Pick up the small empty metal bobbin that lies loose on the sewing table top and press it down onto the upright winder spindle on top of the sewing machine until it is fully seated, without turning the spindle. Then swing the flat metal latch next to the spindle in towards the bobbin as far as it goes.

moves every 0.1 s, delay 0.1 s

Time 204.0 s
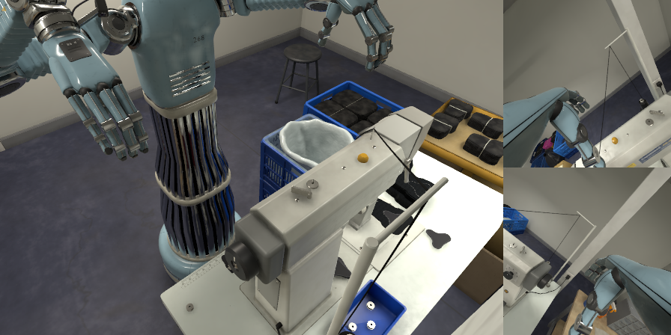C544 R445592370500600500564500423108t516523626i525655627m507655627r489656622l472656603e365593419 L551583424500600500436500577108t516477626i525345627m507345627r489344622l472344603e550581511

hold
R500503500 L500503500e500507498
R500510500e500510500 L500510500e499519492
R500518500e499517500 L500518500e499530491
R500522500e499520500 L500523500e498533490
R500522500e499521500 L500522500e498533490
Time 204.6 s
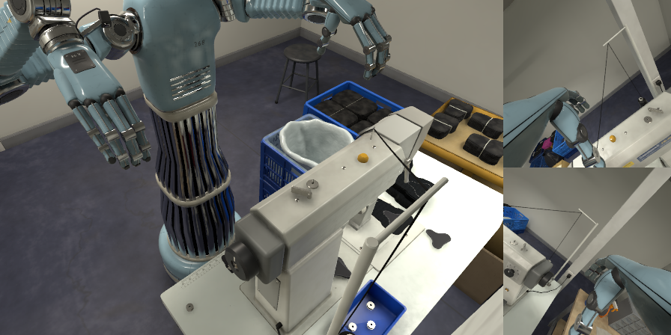C544 R445598370500600500564500423108t516523626i525655627m507655627r489656622l472656603e365597419 L551589424500600500436500577108t516477626i525345627m507345627r489344622l472344603e550589508

R500517501e500518500 L500518501e497529490
R500510501e501513499 L500510501e497522489
L500503501e497510492
R500499501 Le499502498
hold
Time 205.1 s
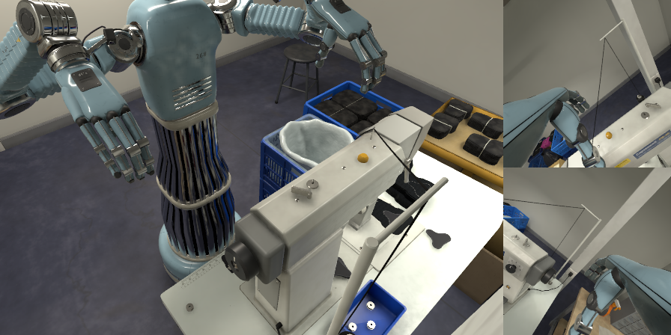C544 R445604370500600500564500423108t516523626i525655627m507655627r489656622l472656603e365605418 L551596424500600500436500577108t516477626i525345627m507345627r489344622l472344603e548602503

hold
hold
hold
Rr500492502l500499501
Rr499464503l502478513
Ri501500500r500428484l506436512
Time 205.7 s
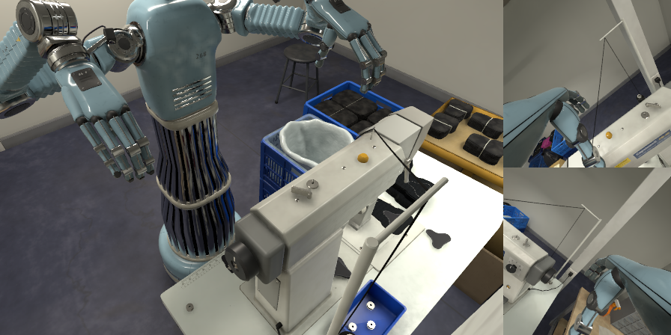C544 R445604370500600500564500423108t516523626i525655627m507655627r488641625l473649608e365605418 L551596424500600500436500577108t516477626i525345627m507345627r489344622l472344603e548602503

Rr501424459l508413480
Rr501451451l505437450
Rr501483472l501475455
Rr501496488l501497475
Rr501499495l501499492
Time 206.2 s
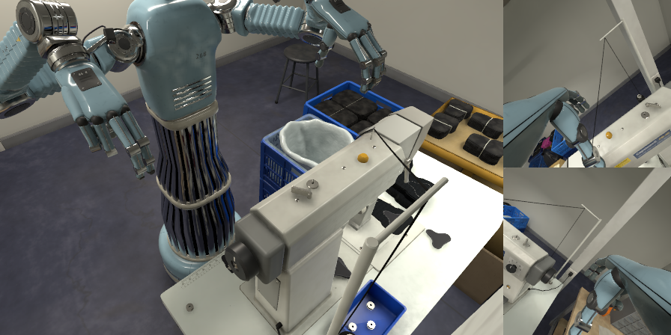C544 R445604370500600500564500423108t516523627i526655627m507655627r490564576l479561567e365605418 L551596424500600500436500577108t516477626i525345627m507345627r489344622l472344603e548602503

Rr501499497l502499496
R500503500t500507501i500490500m500491500r500500498
R501513500t500509502i500488500m500488500l501500499
R502525499500499500500t500511500i500488500m500488500
R503535497t500511500i500488500m500488500
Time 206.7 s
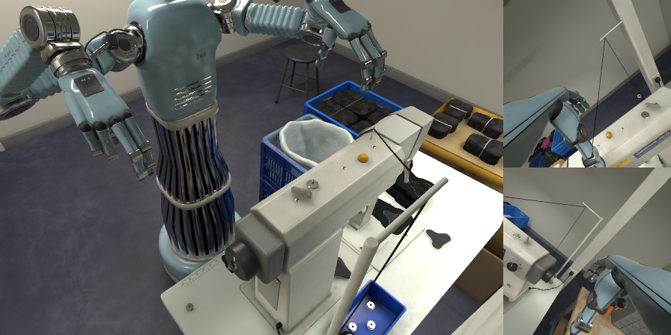C544 R445610370500600500565500424095t516532628i526643627m506643627r490563572l479561563e363608419 L551596424500600500436500577108t516477626i525345627m507345627r489344622l472344603e548602503

R504543497500498500500t500511500i500488500m500488500
R504549497t500507500i500488500m500488500
R504552497501499501500t500505498i500488500m500488500
R505552497501498501500t500505499i500488500m500488500
R505552497t500509500i500488500m500488500
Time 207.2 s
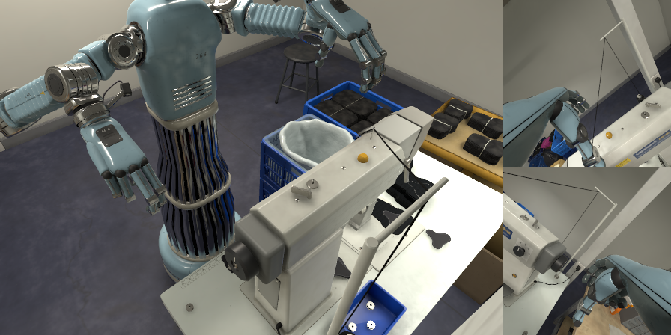C544 R448637367499600501567502426063t516543628i526623627m506623627r490563572l479561563e360624422 L551596424500600500436500577108t516477626i525345627m507345627r489344622l472344603e548602503

R505552497500498500500t500512500i500495500m500495500
R504552497t500512500i500496500m500496500
R504552497500499500500t500512499
R505552497500498500500t500502500i500497500m500497500r500500499l501500499
R505552497500498501500t500502500i500499500m500499500l501500500
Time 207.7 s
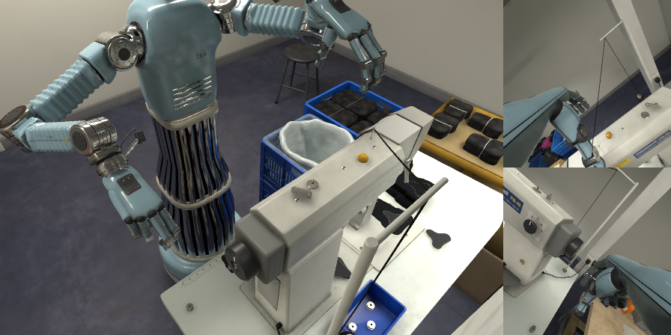C544 R450667366499600502569502428040t516559627i526615627m506616627r490563572l479561563e360639427 L551596424500600500436500577108t516477626i525345627m507345627r489344622l472344603e548602503

R505552496t500504500i500498500m500498500l501500499
R505552496500499500500t500512499i499494499m500494499r500500497l500500497
R505551497t500501500i500501500m501500500r500501500l501500500
R504551497t500499499l501500501
R504552497t500497500
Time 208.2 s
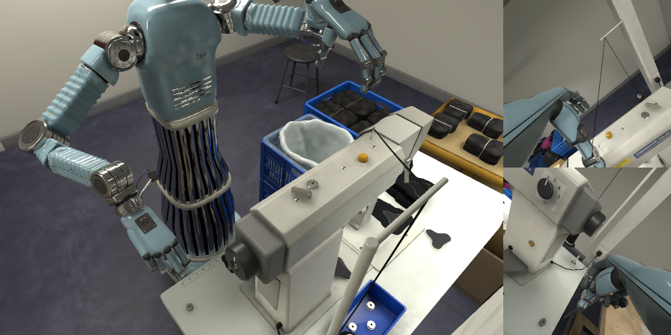C544 R453693364498600502571503429032t516564627i525613627m507613627r491563571l479561562e364651430 L551596424500600500436500577108t516477626i525345627m507345627r489344622l472344603e548602503

R504552497
R504551497
R503548497
R503543497
R502537498
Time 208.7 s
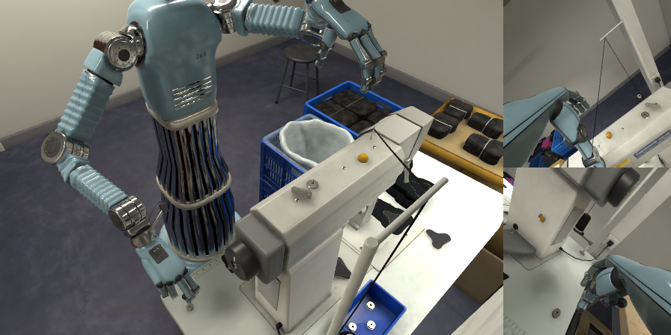C544 R455722362498600502571503429036t516562627i526615627m507615627r491563572l480561563e371663435 L551596424500600500436500577108t516477626i525345627m507345627r489344622l472344603e548602503

R501530498
R501524499
R501517499
R500511500
R500506500
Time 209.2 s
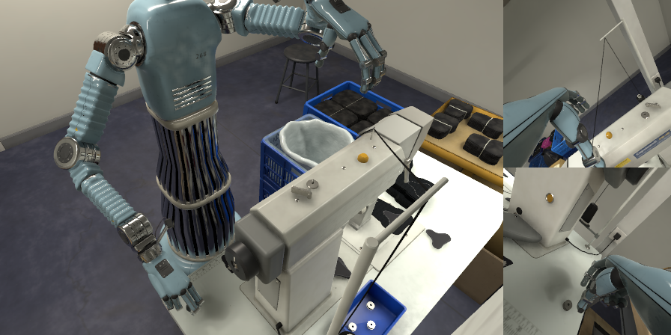C544 R456737362498600502571503429036t516562627i526615627m507615627r491563572l480561563e378669437 L551596424500600500436500577108t516477626i525345627m507345627r489344622l472344603e548602503

R500502500
hold
hold
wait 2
R501506502
R501513503
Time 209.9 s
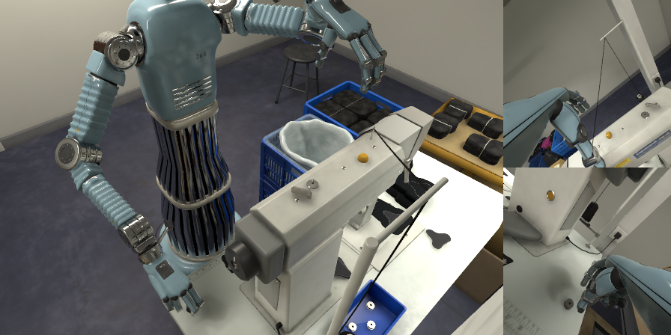C544 R456738362498600502570503429036t516562627i526615627m507615627r491563572l480561563e378669437 L551596424500600500436500577108t516477626i525345627m507345627r489344622l472344603e548602503

R502518503
R502520503
R501519502
R500516501
R500511501
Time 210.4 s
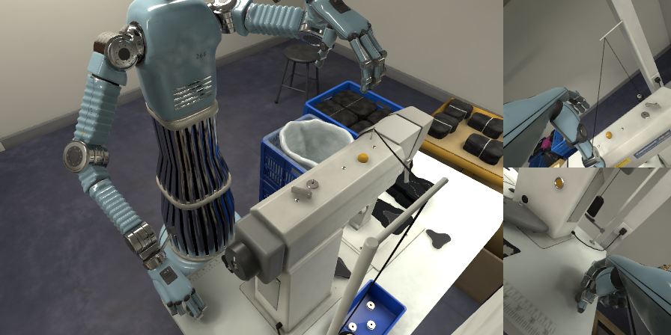C544 R456749363498600502571503429036t516562627i526615627m507615627r491563572l480561563e383672437 L551596424500600500436500577108t516477626i525345627m507345627r489344622l472344603e548602503

R500505500
R500502500
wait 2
Rt500507501i500495500m499495500
Rt500510499
Ri500495500m500495500
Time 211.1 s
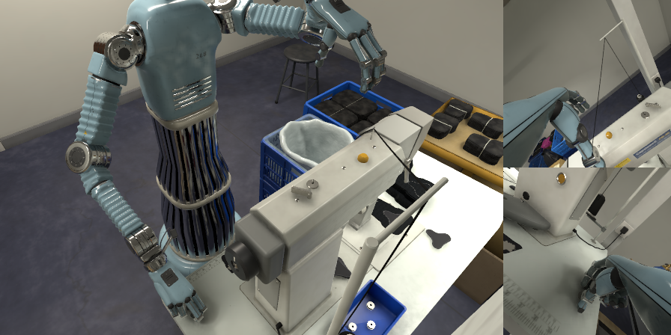C544 R457750363499600502570502429029t516567628i526612627m507612627r491563572l480561563e384672437 L551596424500600500436500577108t516477626i525345627m507345627r489344622l472344603e548602503

Ri500495501m500495500
Rt500502500i500499501m500499500
Rt500501501i500499500m500499499r500500499l500500499
Rt500503500i499498499m500498499r500500496l500500497
Rt500506499i499496499m500496499l501500496
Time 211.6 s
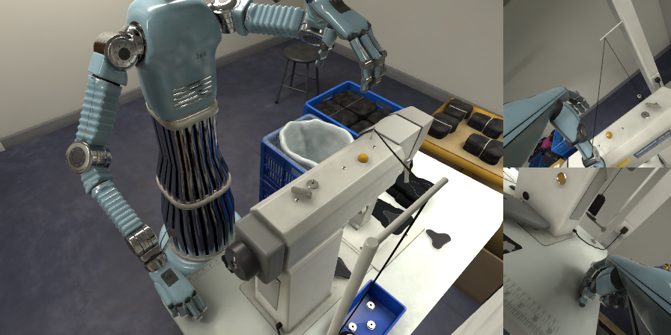C544 R457750363498600502570502429018t516574627i526608627m507608627r491563571l479561562e384672437 L551596424500600500436500577108t516477626i525345627m507345627r489344622l472344603e548602503

Rt500504499r499500496
Rt500504497i500495500m500495499r499500496l501500497
R500499500t500503498i500496500m500496500l501500497
R500495500t501505497i500496500m500495500r500500496l501500497
R500486500t501505498m500497500r500500496l500500497
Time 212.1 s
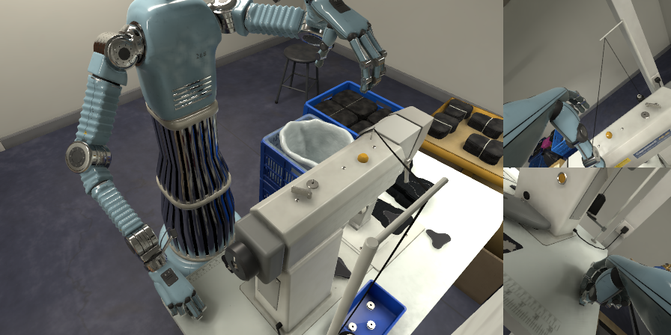C544 R456750363498600502570503429014t516574626i526605627m507605627r491562565l479561556e383672438 L551596424500600500436500577108t516477626i525345627m507345627r489344622l472344603e548602503

R500476500t501503499i500498500r500500496l500500497
R500473500t500502499m500498499l500500497
R500476501t500501500i500499500m500499500r499502499l501500499
R500482500r499502501l501500501
R500488500t500501500r500501503l501500503
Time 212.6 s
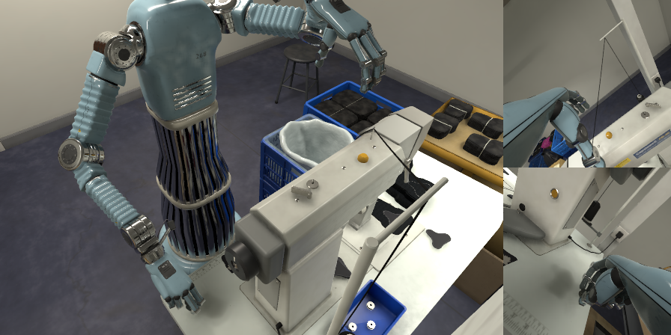C544 R456738363498600502570503429015t516573626i526606627m507605627r490563561l479562553e378670438 L551596424500600500436500577108t516477626i525345627m507345627r489344622l472344603e548602503

R500493500r500500504l501499504
Rr500500504l501499504
Rr500500503
Rr500500503l501500502
Rm500499500l501500502
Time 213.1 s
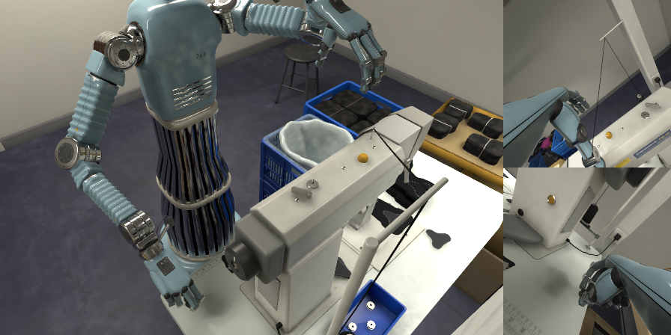C544 R456735363498600502570503429016t516573627i526606627m507605627r491563566l479561558e377669437 L551596424500600500436500577108t516477626i525345627m507345627r489344622l472344603e548602503

R501495503r500500502
R504486507l501500501
R507476511500499499500i499500500
R509467515499498499500r499500501l501500501
R511461518499498499500
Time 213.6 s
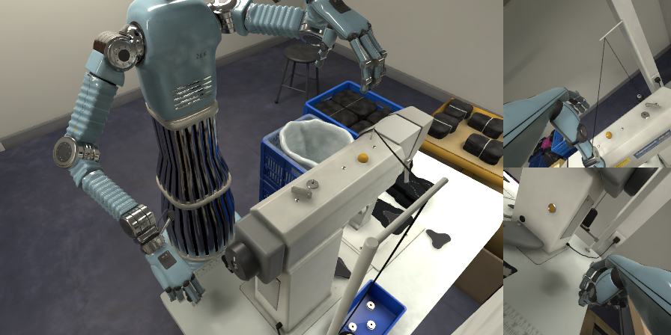C544 R459727366499600501571502430016t516573627i526606627m507605628r491563569l479561560e374668439 L551596424500600500436500577108t516477626i525345627m507345627r489344622l472344603e548602503

R512456519499498499500i500499500
R513454520
R513454521500498499500
R513453521499497499500
R514453520499497499500
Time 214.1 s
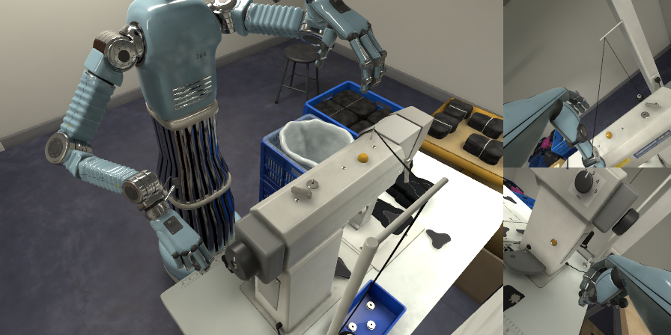C544 R465703377501600499574499432016t516573627i526606627m507605628r490563569l479560561e370665437 L551596424500600500436500577108t516477626i525345627m507345627r489344622l472344603e548602503

R514454520
R514454520500498499500
R514454520500497499500
R515453520499497499500
R517453518
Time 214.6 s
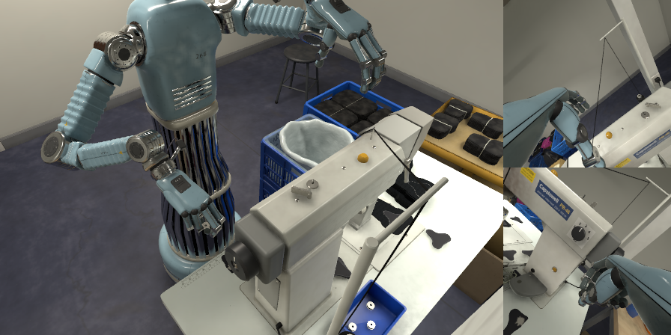C544 R473677388503600497576496435016t516573627i526606627m507605628r490563569l479560561e375659429 L551596424500600500436500577108t516477626i525345627m507345627r489344622l472344603e548602503

R519454517500498499500
R523455515499497499500
R527457512499497499500
R532460509500498499500
R536463505499498499500
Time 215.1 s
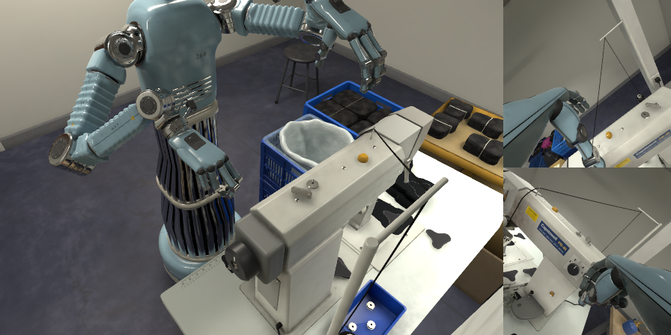C544 R486652396504600495579494439016t516573627i526606627m507605628r490563569l479560561e394650416 L551596424500600500436500577108t516477626i525345627m507345627r489344622l472344603e548602503

R540467501499497499500
R543472497499497499500
R545477493499498498500
R546482490499498498500
R546486489
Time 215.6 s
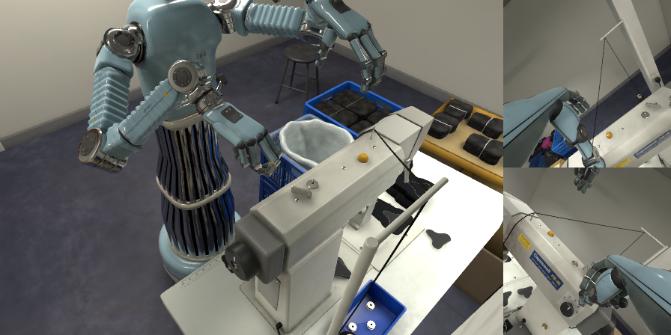C544 R507637395506600494581492442016t516573627i526606627m507605628r490563569l479560561e414641410 L551596424500600500436500577108t516477626i525345627m507345627r489344622l472344603e548602503

R544490489
R540495490
R534500491498500498500
R526506492
R517511494
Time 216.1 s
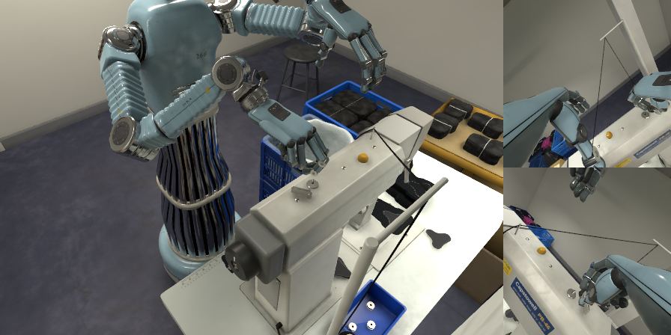C544 R532633390506600493582491443016t516573627i526606627m507605628r490563569l479560561e435633413 L551596424500600500436500577108t516477626i525345627m507345627r489344622l472344603e548602503

R509512497
R504510499
R501507499
hold
hold
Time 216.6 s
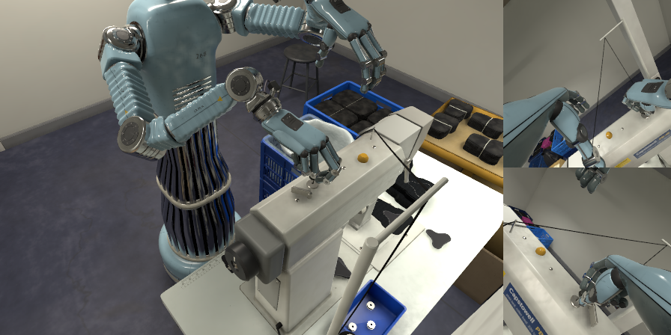C544 R536638388507599493582490443016t516573627i526606627m507605628r490563569l479560561e436635414 L551596424500600500436500577108t516477626i525345627m507345627r489344622l472344603e548602503

hold
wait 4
R500501501
R500502501
R500502501
R500502501
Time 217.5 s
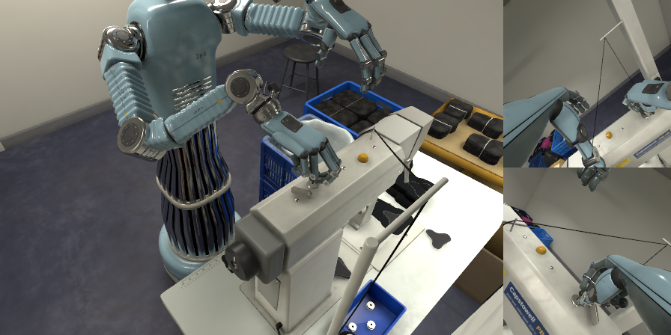C544 R536638388507599493582490443016t516573627i526606627m507605628r490563569l479560561e436635414 L551596424500600500436500577108t516477626i525345627m507345627r489344622l472344603e548602503

R499502501
R499502500
R500502500
R500502500
hold
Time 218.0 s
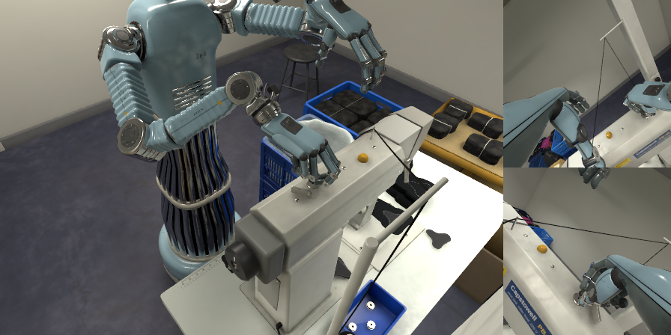C544 R536640388507599493582490443016t516573627i526606627m507605628r490563569l479560561e436636414 L551596424500600500436500577108t516477626i525345627m507345627r489344622l472344603e548602503

hold
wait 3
R500501500
R500503500
R499504501
R499504501
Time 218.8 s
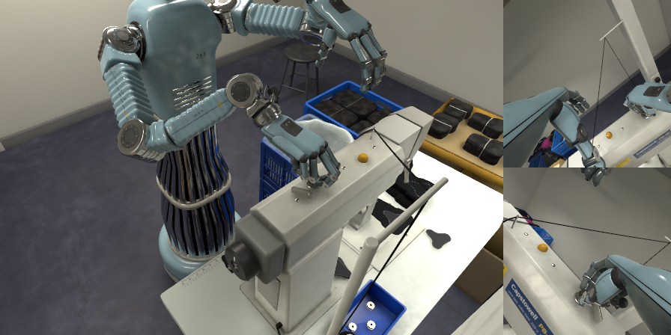C544 R536641388507599493581490443016t516573627i526606627m507605628r490563569l479560561e436637414 L551596424500600500436500577108t516477626i525345627m507345627r489344622l472344603e548602503

R500503500
R500503501
R500503501
R500503500
hold
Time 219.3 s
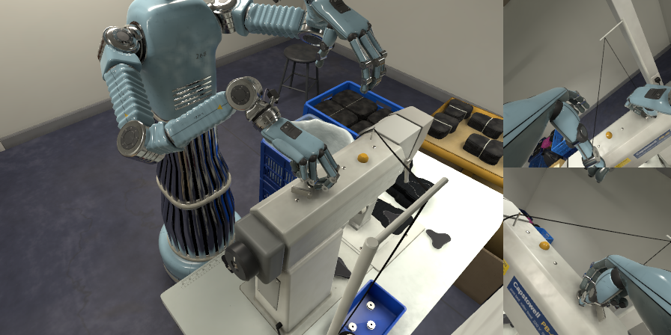C544 R536643388508599493582490443016t516573627i526606627m507605628r490563569l479560561e435638414 L551596424500600500436500577108t516477626i525345627m507345627r489344622l472344603e548602503

hold
hold
Rt500501500
R500501500m500499500
R500500500t500499500i500501500m500501500l500499500
Rt500498500i500503500m500503500l500499500
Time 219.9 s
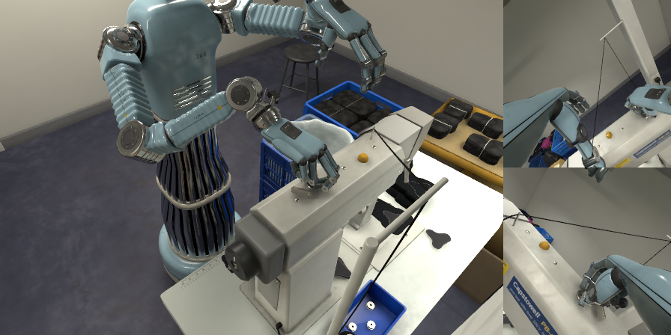C544 R536643388507599493582490443016t516573627i526606627m507605628r490563569l479560561e435638414 L551596424500600500436500577108t516477626i525345627m507345627r489344622l472344603e548602503

R500499500t500496502i500505500m500505500l501500500
Rt500490500i500510500m500509500r500500501l501501500
R499499501t500488499i500506500l501501501
R499500501t501496496i500503500r500500502
R500499500t501501499
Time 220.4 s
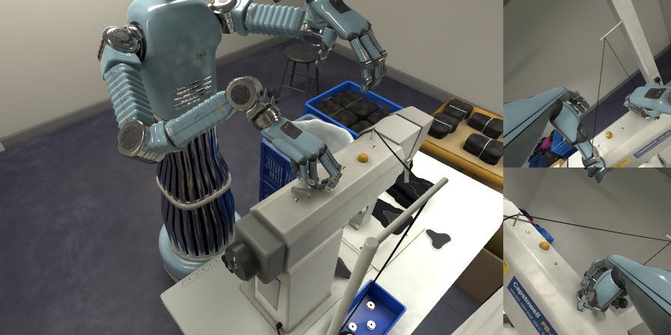C544 R536643388507599493582490443036t516562626i526615627m507615628r490563571l479561562e435638414 L551596424500600500436500577108t516477626i525345627m507345627r489344622l472344603e548602503

R500495500t500502501
R500491500t500499500
R498485499499500498500t500500499
R497482497498500496500t500500499
R494485492496500495500
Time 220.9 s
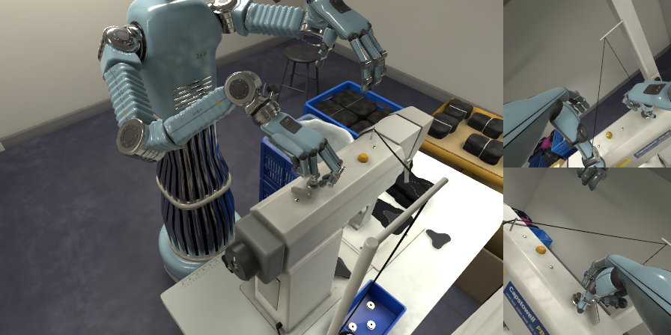C544 R535637388510599491581487443037t516562627i526615627m507616628r490563571l479561562e435636413 L551596424500600500436500577108t516477626i525345627m507345627r489344622l472344603e548602503

R491491486495500493500
R490496483496500492500
R489498482496500492500
R489499483495500492500
R490502484495500493500
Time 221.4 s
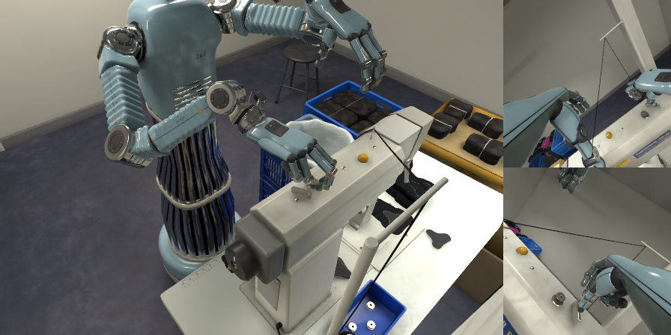C544 R531634378524595483578470445036t517563627i526615627m507616628r490563571l479561562e426641413 L551596424500600500436500577108t516477626i525345627m507345627r489344622l472344603e548602503

R493509489497500495500
R496514493498500497500
R498514497
R500511500
R500505501
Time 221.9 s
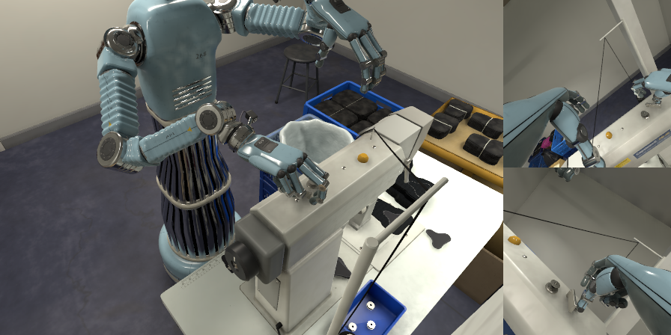C544 R529640374529593479577464447036t517563627i526615627m507616628r490563571l479561562e421647414 L551596424500600500436500577108t516477626i525345627m507345627r489344622l472344603e548602503

hold
R500500500
hold
R500500501
R501499504
R501499506
R501500507
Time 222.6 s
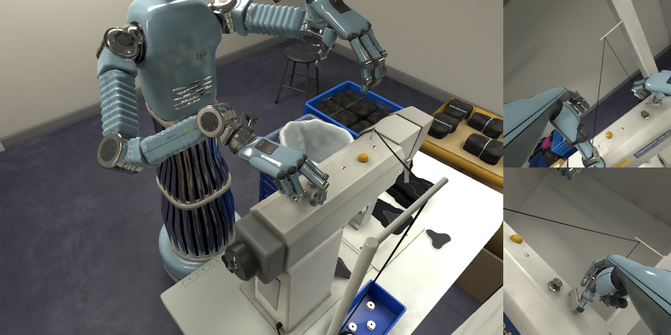C544 R529640375529593479576464446035t516563627i526615627m507616628r490563571l479561562e421647414 L551596424500600500436500577108t516477626i525345627m507345627r489344622l472344603e548602503

R502500508
R503500510
R504499512
R506499514t503497501 L500499503
R508499517
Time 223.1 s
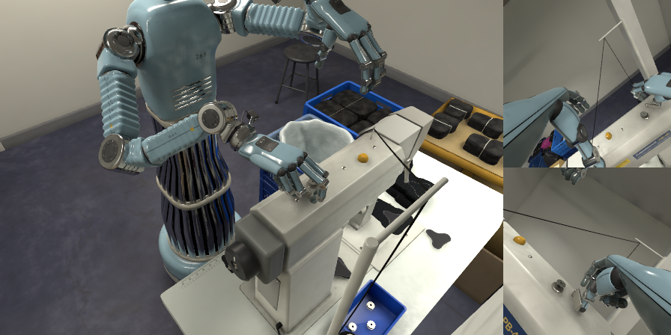C544 R529640377529593479576464446033t513565626i526615627m507616628r490563571l479561562e422648415 L550596423500600500436500577108t516477626i525345627m507345627r489344622l472344603e548602503

R509499517t505496501
R507499508t501500500
R505501502t499501500
R504501502 L499500498
L501500501
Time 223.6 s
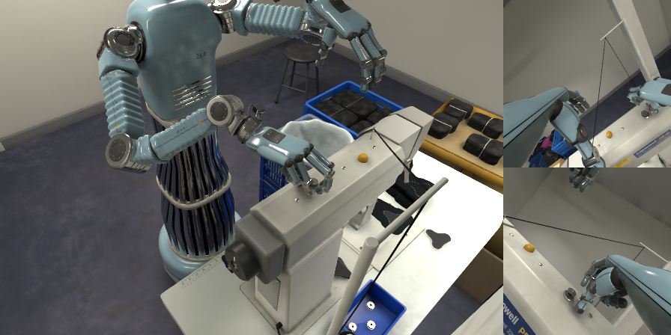C544 R533640383529593479577464446037t516561627i526615627m507616628r490563572l479561562e425649416 L550596424500600500436500577108t516477626i525345627m507345627r489344622l472344603e548602503

R503500501t501502500
R502500501
Rt502503499 L500500500
R502500500
R499498498t502504500
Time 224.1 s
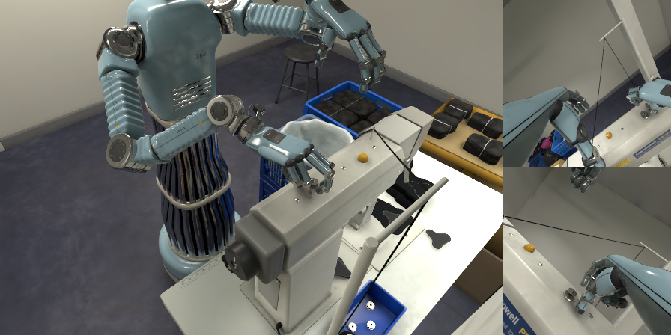C544 R533640383529593479577465446037t515561627i526615627m507616628r490563572l479561562e425649416 L550596424500600500436500577108t516477626i525345627m507345627r489344622l472344603e548602503

R496494496t502503500
R495484495t502502500
R493473497
R483466503t500499500
R472464507t499498500e485482489 L500499501
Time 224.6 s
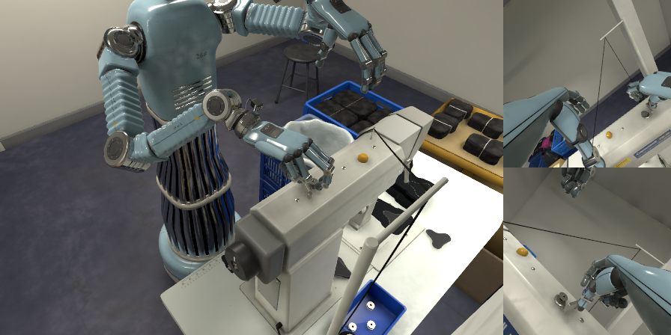C544 R531632381529593480577464447034t517565627i526615627m507616628r490563572l479561562e424643413 L551596424500600500436500577108t516477626i525345627m507345627r489344622l472344603e548602503

R466471509 L499499500
R466478509
R471484507
R477487506
R483491506
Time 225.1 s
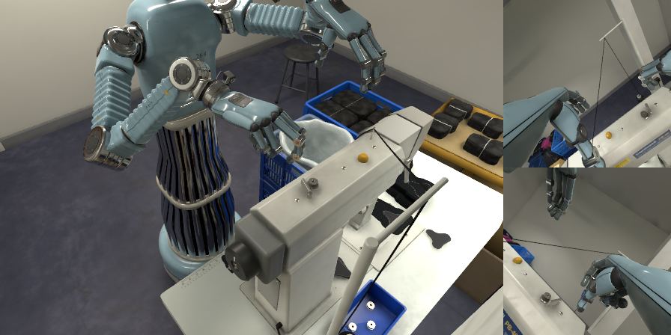C544 R514618386530593479576464446035t516563627i526615627m507616628r490563572l479561562e413638410 L550596424500600500436500577108t516477626i525345627m507345627r489344622l472344603e548602503

R488493504
R494496502
R498499501
hold
hold
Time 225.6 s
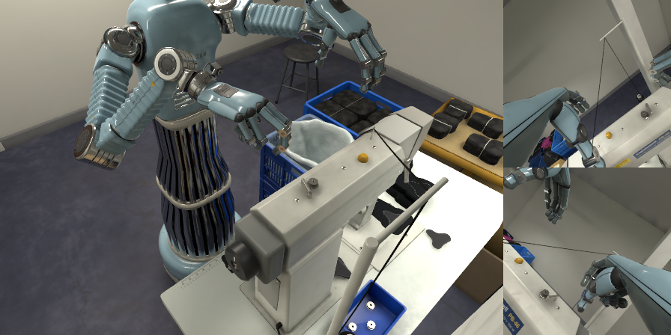C544 R509616387529593479577464446035t516563627i526615627m507616628r490563572l479561562e411637409 L551596424500600500436500577108t516477626i525345627m507345627r489344622l472344603e548602503

hold
hold
hold
hold
hold
